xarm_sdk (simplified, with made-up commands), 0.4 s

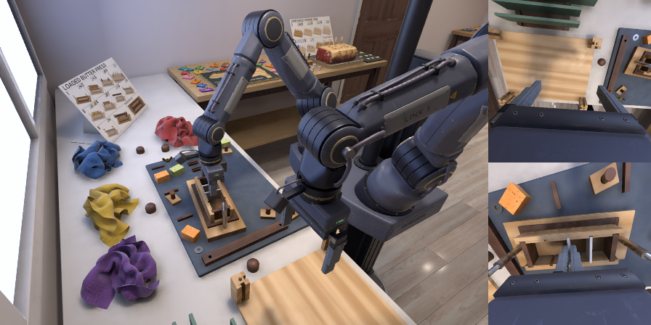R 491 -152 881, 0 0 -100, -12 -99 0, 4. L 471 251 1064, 0 0 -100, 0 -100 0, 110. Base. Camera 743 493 1486, -40 -71 -58, -88 48 2
right.set_servo_cartesian([490.6, -152.4, 880.7, -179.9, 0.2, -7.1])
right.set_gripper_position(30)
left.set_servo_cartesian([471.1, 250.7, 1064.1, 180.0, 0.1, 0.0])
left.set_gripper_position(850)
base.move(0.0, 0.0, 0.0)

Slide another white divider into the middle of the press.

right.set_servo_cartesian([489.9, -152.4, 876.7, -179.9, 0.2, -7.1])
right.set_gripper_position(107)
left.set_servo_cartesian([471.1, 250.8, 1064.0, 180.0, 0.0, 0.0])
base.move(0.1, 0.1, 0.0)
